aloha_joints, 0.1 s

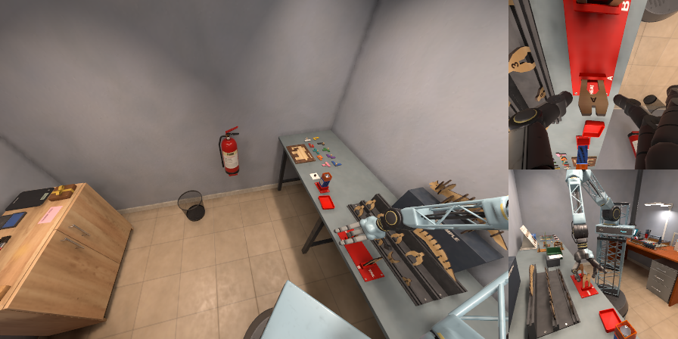R joints 30 50 29 119 -42 13 -107, 649 4 90, 14 21 -97, -72 69 5, 74, tips 0 -50 175, 30 123 158, 0 47 178, -30 123 159. Torso joints 680. Base. Camera 8 248 979, 59 39 -71, 55 -83 0
[0.523, 0.866, 0.512, 2.074, -0.725, 0.224, -1.863, 0.48, 0.000, -0.050, 0.175, 0.030, 0.123, 0.158, 0.000, 0.047, 0.178, -0.030, 0.123, 0.159, 0.680, 0.000, 0.000, 0.000]

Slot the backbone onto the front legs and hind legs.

[0.549, 0.840, 0.548, 2.080, -0.710, 0.265, -1.871, 0.39, 0.000, -0.041, 0.175, 0.030, 0.125, 0.157, 0.000, 0.039, 0.178, -0.030, 0.125, 0.157, 0.680, 0.000, 0.000, 0.000]
